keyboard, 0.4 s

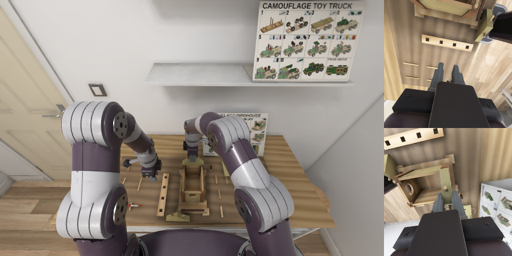R 4 659 467, 0 100 -1, 1 1 100, 21. L -179 653 357, 0 100 0, -1 0 -100, 22. Base. Camera 867, 0 69 73, 100 0 0

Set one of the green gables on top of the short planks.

R> f6 x21
